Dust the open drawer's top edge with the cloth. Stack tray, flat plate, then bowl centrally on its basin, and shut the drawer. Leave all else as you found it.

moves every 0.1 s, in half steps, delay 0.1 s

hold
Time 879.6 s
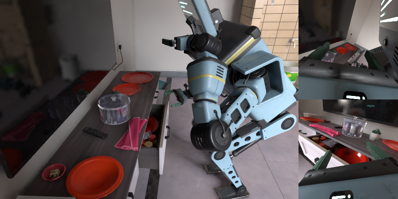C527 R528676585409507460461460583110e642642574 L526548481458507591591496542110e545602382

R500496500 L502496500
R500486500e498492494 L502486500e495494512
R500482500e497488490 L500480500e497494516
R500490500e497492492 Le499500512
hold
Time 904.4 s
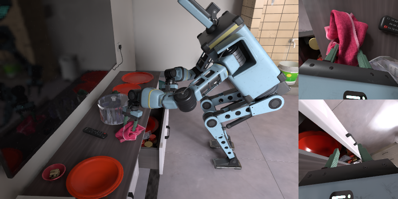C527 R530685587491588454592490463055e594655661 L464686509477596483414488549056e541620477

R487512478523478517500
R487510478523478517500
R485510478522478515497
R487508482518482514500
R492506485514486510500
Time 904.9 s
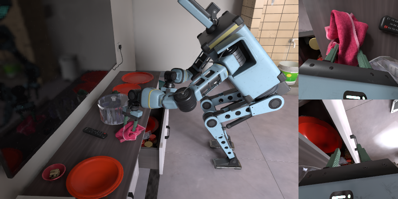C527 R526687582486594469598508480052e585652655 L465686509477596483414488549056e541620477

R495502493507492505500
hold
hold
hold
R502518500 L505476503
R504536499 L511448509
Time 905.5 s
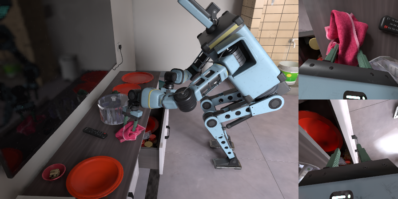C527 R526689581485594471598511483052e584652654 L465684509478596483414488549056e541619476

R506546499 L518422514e495470477
R504546499500502502500 L522414515
R504542499 L520424513
R502536500 L514442510
R502522500 L507470505
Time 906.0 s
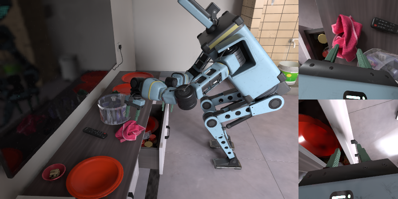C527 R527700581484594471598511483052e588654654 L470664513477596484414488549056e540612471

hold
R500500500 L500500500
R500500500500500500460
R500500500500500500460
R500500500500500500460
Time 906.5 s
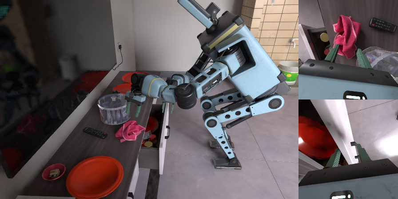C527 R526701581484594471598512483031e588654654 L470663513477596483414488549056e540612471

R500500500500500500462
hold
hold
hold
hold
R526500496 L523506493506500499500
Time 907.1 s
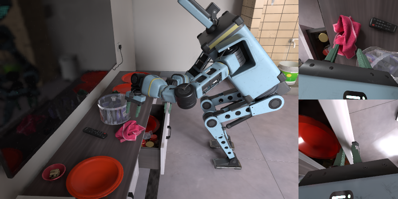C527 R527701581485595471598510484022e588654654 L470663513477596483414488549056e540612471

R553500492 L549510487512500498500
R577500489 L572514480518500499500
R581500489 L586516478522502501500
R581502489 L591518475526502498500
R581502489 L591518475526502498500
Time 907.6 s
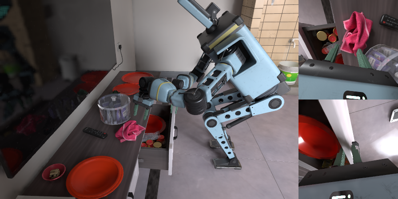C527 R543701579485594471598511484022e599658657 L486667508477597498414481548056e556613453

R581502489 L589518475520502501500e581466428
R581502489 L589518473517502504500e578454435
R573502490 L589518473511500505500e575450443
R561502491 L587518474507500507500
R546502494 L569514476505500507500
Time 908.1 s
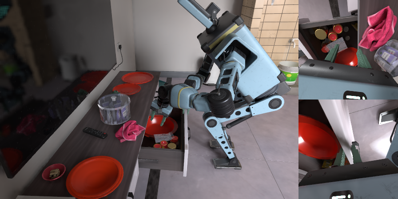C527 R564701576485594471598511484022e611659658 L511671501474596513415471545056e577601436

R532502496 L550512483
R516502498 L527506490502500502500
hold
L500500500
hold
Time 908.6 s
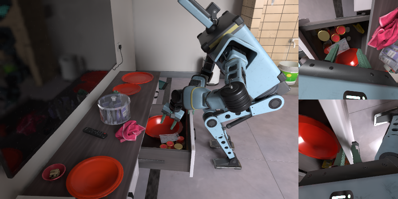C527 R570701575485594471598510484022e614660659 L520673498471594516416467544056e582595433

R498502500500502502526
hold
hold
hold
R500494500
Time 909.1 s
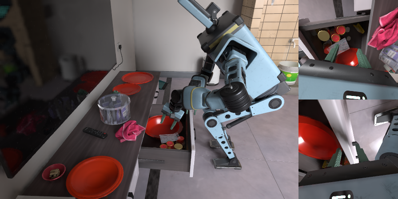C527 R570701575485594471598511483048e614660659 L520673498471594516416467544056e582595433

R500470500
R497444505
R487430524504502499500
R477430550506502501500
R464454574508504501500
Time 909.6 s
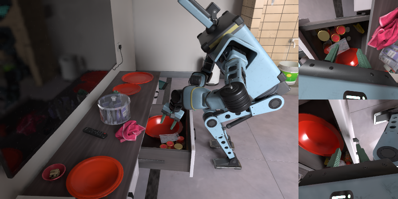C527 R568689579484595473598512482048e611659660 L520673498471594516416467544056e582595433

R454480591510504501497
R451492600512504500500
R451492600512506500497
R451492600510506501500
R451494600510506501500
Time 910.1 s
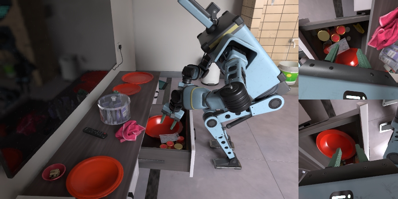C527 R556684604482597483597514479044e607651676 L520673498471594516416467544056e582595433

R451494600512506500500
R453492599512506500500
R454492601510506501497
R453494599510506501500
R451494600512506500500
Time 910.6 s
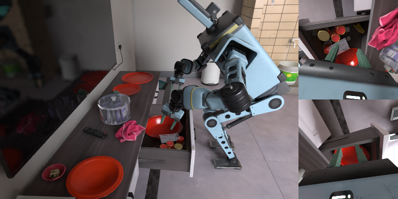C527 R541682634481598494595517475041e606641691 L520673498471594516416467544056e582595433

R451492600512506500500
R451492600510506501500
R451492600508506501500
R453492599508506501497
R453490597506506503500
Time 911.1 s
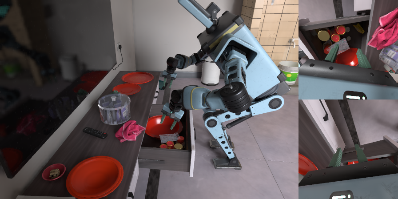C527 R529680659481598504594519472041e604632699 L520673498471594516416467544056e582595433

R453492597505506503500
R451492598502506502500
R453492597500506502500
R453492598501506504500
R453492597503504504497
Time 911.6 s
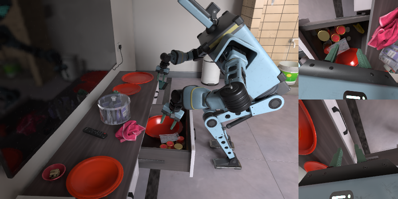C527 R517678686480598507592521467038e601625704 L520673498471594516416467544056e582595433

R453492596502504502500
R451492596501506504500
R452494592501506504500
R462506574502504502500
R472518548502502502500
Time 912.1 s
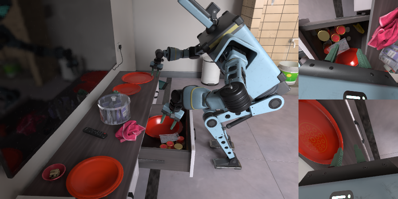C527 R504676711478597508590524463035e592622703 L520673498471594515416467544056e582595433

R485516522
hold
R500500500
hold
R500504500
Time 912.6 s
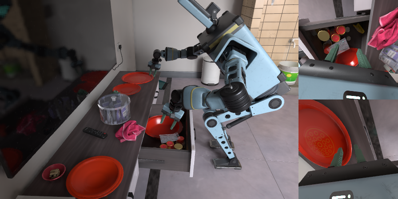C527 R501678716478597509590524463035e590622702 L520673498471594516416467544056e582595433

R498512502497500494500
R497526505494500487500
R495536507494500483500
R497540508494500485500
R497534506497500490500
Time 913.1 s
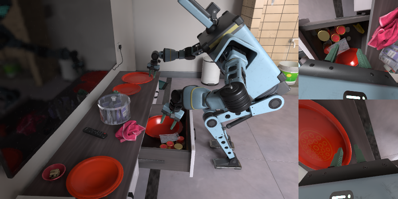C527 R500684717487599505591514462035e582622697 L520673498471594515416467544056e582595433

R498530502499500494500
R498526500
R496522503
R498514502
hold
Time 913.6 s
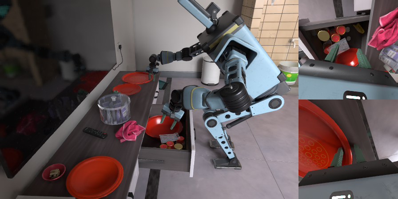C527 R500691718491600504592510462036e577623693 L520673498471594516416467544056e582595433

hold
hold
R498506500500502502464
hold
hold
hold
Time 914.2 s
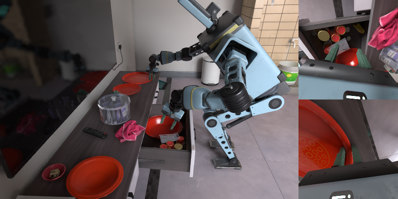C527 R499691718490599504592511462020e577623693 L520673498471594516416467544056e582595433

R504504501500500500500
R503488504503502506500
R501470504506502513500
R497454505509502519500
R494452503509500523500
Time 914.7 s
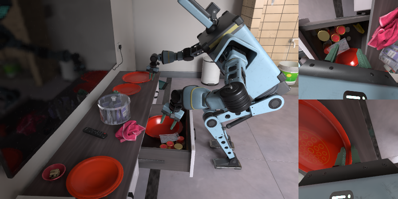C527 R499686718481598508590521462016e586624698 L520673498471594516416467544056e582595433

R492454503510500525500
R492460503510500525500
R492462503509500523500
R490464503509500523500
R488464504510500525500
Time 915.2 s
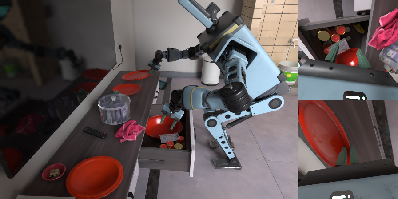C527 R497675719459589518582545466011e597623704 L520673498471594516416467544056e582595433

R488464504510500527500
R489466506510500527500
R491468505510500525500
R492468503509500521500
R496464501508500517500
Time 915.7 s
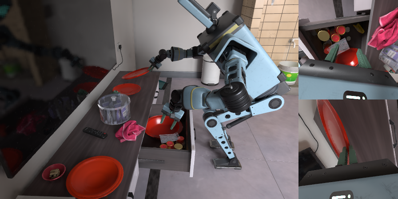C527 R494665720438574526568567471006e606623707 L520673498471594516416467544056e582595433

R500454500506500513500
R504454497503500508500
R504470497
hold
hold
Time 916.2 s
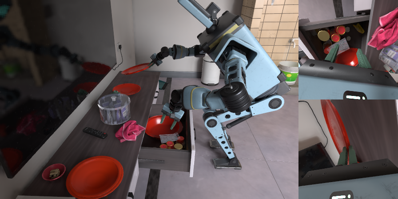C527 R494656720433569528563573473006e608620708 L520673498471594516416467544056e582595433

hold
R507494477500490502500
R513490450500478500500
R518486427500470498500
R522486414500466498500
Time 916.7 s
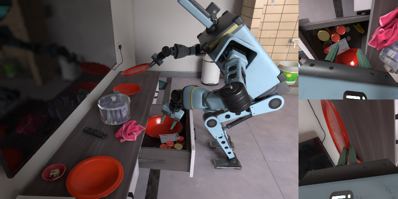C527 R497654708430570516568572484006e611617711 L520673498471594516416467544056e582595433

R525486408500464500500
R525486408500464500500
R525488408500462500500
R525490406500462500500
R527492405500464502500
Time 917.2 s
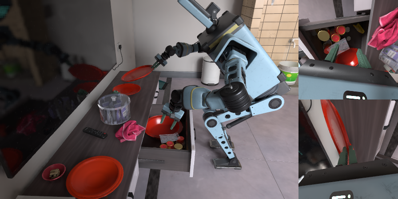C527 R504651682430570491570571509006e616612714 L520673498471594515416467544056e582595433

R529494405500464502500
R531496405500462502500
R531500403500462500500
R532502399500464500500
R534506396498464502500
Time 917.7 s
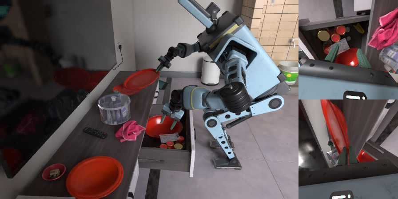C527 R512651658436571470564571531006e615612713 L520673498471594515416467544056e582595433

R538508394498464502500
R539508391498464500500
R539510391500466500500
R540514395500468502500
R544516395498472502500
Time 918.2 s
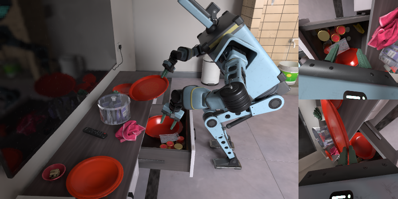C527 R524655626450571450548571551006e608622707 L520673498471594515416467544056e582595433

R544516395498474500500
R544516397498476500500
R546516399498478500500
R548518398498482500500
R549518400498488500500
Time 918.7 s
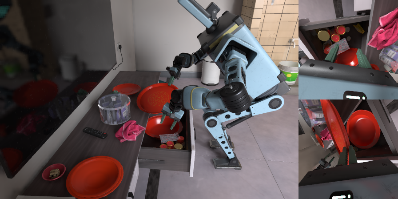C527 R537660598461571441538571560006e601636695 L520673498471594515416467544056e582595433

R549520402498492500500
R551520404
R553520406498500500500
R558520409498506502500
R563524418498512502500
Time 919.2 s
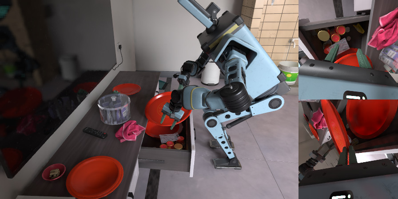C527 R550665575461570441537571560006e602652673 L520673498471594515416467544056e582595433

R569526430498520500500e575550415
R570528452498528500500
R569528474498534500500
R557528506500536500500
R541528531500534500500
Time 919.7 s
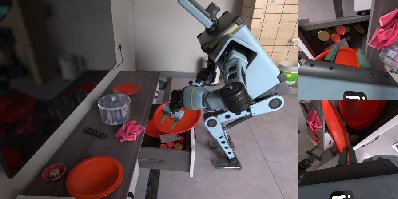C527 R568672565446570453553571547006e628660656 L520673498471594516416467544056e582595433

R514528555500526500500
R489530568500518500500
R469528569500508500500
R456528561502500498500
R447528552502494498500
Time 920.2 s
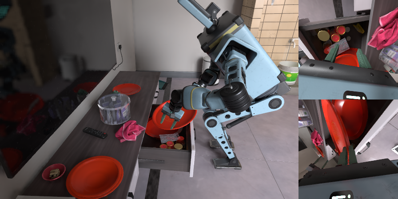C527 R564681581442572461560570539006e632656669 L520673498471594516416467544056e582595433

R442530547502490500500
R439532541502488500500
R439530537502486500500
R444528532500486500500
R453522525500488500500
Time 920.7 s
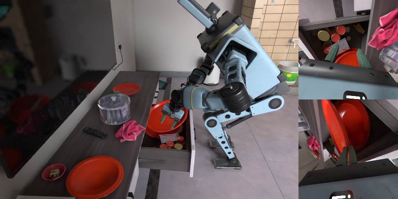C527 R547690592449573455555568548006e618650682 L520673498471594515416467544056e582595433

R474512514
hold
hold
R500498500
R498500500
R490512497
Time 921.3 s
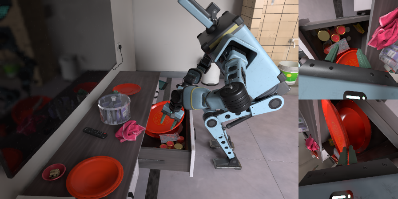C527 R545691593450574455555568549006e615649683 L520673498471594516416467544056e582595433

R483524494500498500500
R488534498503498495500
R499540504509500489500
R507540507514500484500
R512540510521500479500
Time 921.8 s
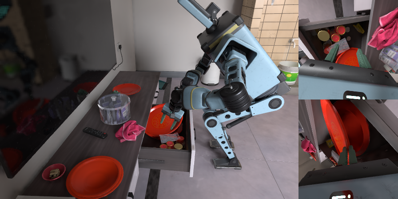C527 R543699593454578457557563552007e611650680 L520673498471594515416467544056e582595433

R512536510523500477500
R509532509523500475500
R507530507521500475500
R507528505519500477500
R507534505519500477500
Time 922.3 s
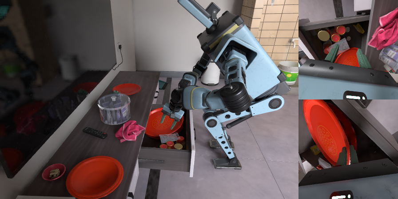C527 R545708595470591473567541562011e603652674 L520673498471594515416467544056e582595433

R507538505521500477500
R507542505521500477500
R507542505519500479500
R505540505516500484500
R503532504512500486500
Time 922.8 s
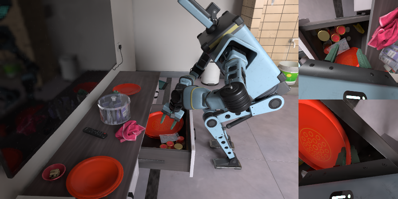C527 R547718597487598488572518567016e596654666 L520673498471594515416467544056e582595433

R502518502
R502508500505502493516
R500502500
hold
R498500500500500500500
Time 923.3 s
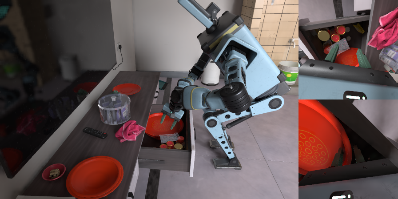C527 R547722597492599493573510567032e595654663 L520673498471594516416467544056e582595433

R500500500
hold
hold
R500472500
R500440502
R501416504496500503500
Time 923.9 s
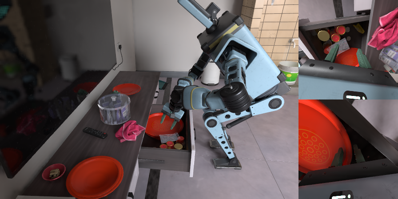C527 R547713597492599492573511567032e594653665 L520673498471594516416467544056e582595433

R501408508493500507500
R495406523491500511500
R483412539488500514500
R457436556488502514500
R435462572488504512500
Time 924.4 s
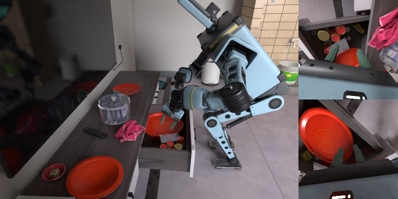C527 R541691607481597483572526564032e595647678 L520673498471594516416467544056e582595433

R426476577490504512500
R424480579490504512500
R424480579490504514500
R424478579490504514500
R426478577490504512500
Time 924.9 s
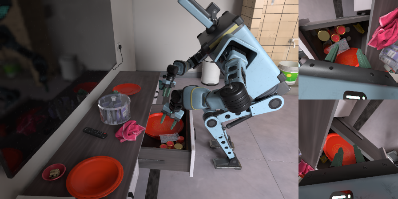C527 R522686627470592475571539559032e596637692 L520673498471594516416467544056e582595433

R426480577490504512500
R424480579490504514500
R424478579490506514500
R424478579492506513500
R426480579492504513500
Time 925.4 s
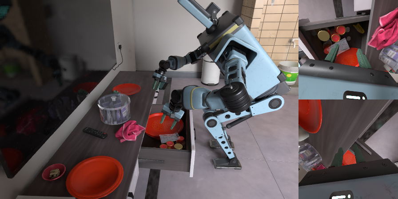C527 R502680648459585468568552552032e595630698 L520673498471594516416467544056e582595433

R426480577492504513500
R426478577490504514497
R426478577490504514500
R428482575492506513500
R437496555495504509500
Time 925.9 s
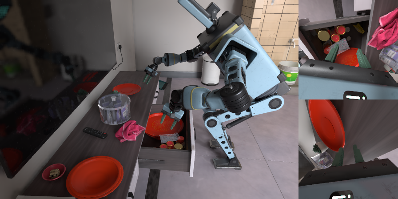C527 R481675669447576463563564544029e587627696 L520673498471594515416467544056e582595433

R450508531497502506500
R471508512
hold
hold
hold
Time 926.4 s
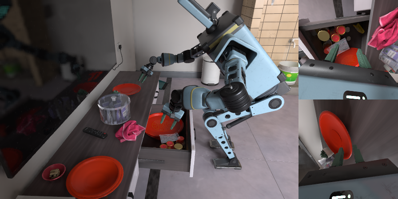C527 R475676673445574462561567542029e582627693 L520673498471594516416467544056e582595433

R500502500
hold
R494510499
R485528496
R479540491500502500500
R476540487
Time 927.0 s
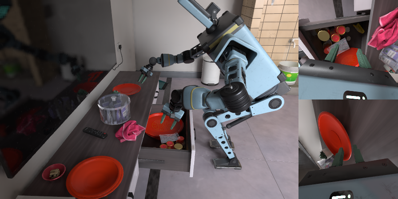C527 R472681672445574462561567542029e578629689 L520673498471594515416467544056e582595433

R478534489
R482528488
R487518492
R494508497500500500500
hold
